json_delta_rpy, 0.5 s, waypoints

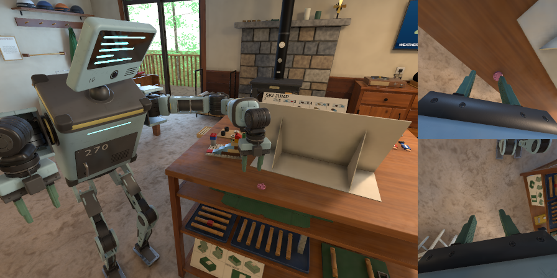R 400 -285 149, 0 1 -100, -18 98 1, 50. L 623 337 82, -1 0 -100, 63 78 -1, 50. Base. Camera 988 -281 540, -63 65 -43, 72 69 0

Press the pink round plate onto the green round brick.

{"right": {"position": {"x": 0.1, "y": 0.0, "z": 0.5}}, "left": {"position": {"x": 43.4, "y": 8.2, "z": -48.0}, "rotation": {"roll": 0.2, "pitch": -0.6, "yaw": 0.0}}}
